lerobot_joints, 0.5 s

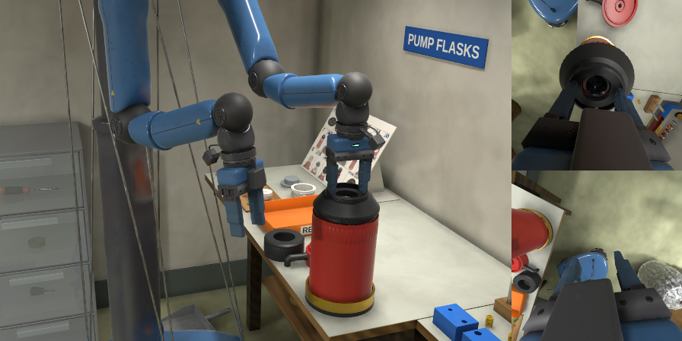R joints 15 -7 117 1 -101 -6, 412 -303 264, 17 -3 -99, -15 -99 0, 60. L joints -30 29 72 0 -102 163, 536 -50 278, 0 1 -100, 74 68 0, 66. Torso joints 836. Base. Camera 865 -1228 735, -40 85 -33, 90 43 2
{"right_j1.pos": 15.4, "right_j2.pos": -6.6, "right_j3.pos": 117.1, "right_j4.pos": 1.0, "right_j5.pos": -100.7, "right_j6.pos": -6.4, "right_grip.pos": 64, "left_j1.pos": -30.4, "left_j2.pos": 29.4, "left_j3.pos": 72.1, "left_j4.pos": -0.3, "left_j5.pos": -101.7, "left_j6.pos": 162.8, "left_grip.pos": 71, "t1.pos": 836.2, "forward.pos": 0.0, "left.pos": 0.0, "turn_left.pos": 0.0}

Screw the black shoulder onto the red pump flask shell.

{"right_j1.pos": 15.4, "right_j2.pos": -6.6, "right_j3.pos": 117.0, "right_j4.pos": 1.0, "right_j5.pos": -100.7, "right_j6.pos": -6.4, "right_grip.pos": 64, "left_j1.pos": -30.3, "left_j2.pos": 29.3, "left_j3.pos": 70.8, "left_j4.pos": -0.3, "left_j5.pos": -100.4, "left_j6.pos": 162.8, "left_grip.pos": 84, "t1.pos": 836.3, "forward.pos": 0.0, "left.pos": -0.1, "turn_left.pos": 0.0}
